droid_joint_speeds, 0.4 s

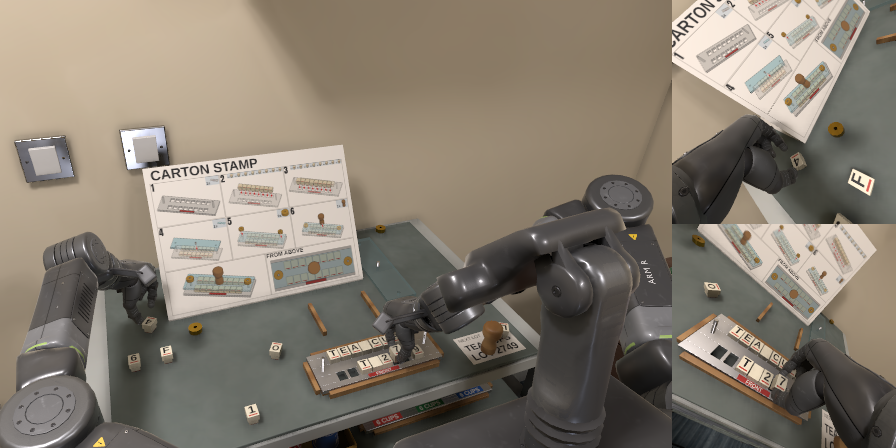R joints 123 27 -106 129 65 -82 106, 428 -51 49, 3 -2 -100, 100 0 3, 9, tips 16 29 124, 16 62 126, 6 45 63, -10 43 56, -22 42 51. L joints 103 48 -89 56 109 -60 -31, 675 355 59, 4 -3 -100, -82 57 -5, 16, tips 15 -25 125, 15 -69 126, 7 -43 74, -10 -40 66, -21 -39 59. Torso joints 187. Base. Camera -158 330 723, 78 -34 -52, -38 -93 4

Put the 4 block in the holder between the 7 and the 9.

[-0.01, -0.01, 0.00, -0.01, 0.01, -0.01, 0.00, 1.00, 0.000, 0.000, 0.000, 0.000, 0.000, 0.000, 0.000, 0.000, 0.000, 0.000, 0.000, 0.000, 0.000, 0.000, 0.000, -0.05, 0.02, 0.00, 0.05, -0.02, 0.05, 0.01, 0.83, 0.000, 0.000, 0.000, 0.000, 0.000, 0.000, 0.000, 0.000, 0.000, 0.000, 0.000, 0.000, 0.000, 0.000, 0.000, 0.000, 0.000, 0.000, 0.000]
